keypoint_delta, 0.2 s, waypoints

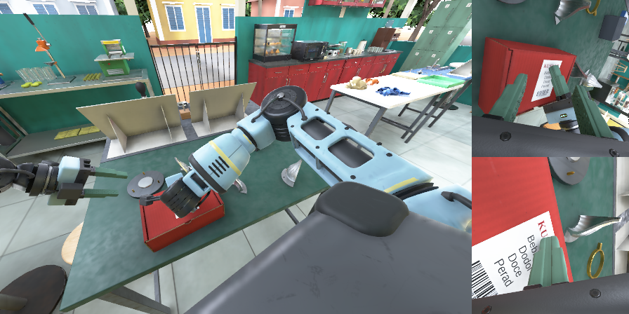R -202 455 346, -36 70 62, -35 -72 61, 0. L -341 355 291, 59 66 46, 55 -75 37, 56. Base. Head -33 41. Camera 1390, 0 65 76, 100 0 0

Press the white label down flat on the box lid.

R500491502507516486493488511 L500500501 B500500500
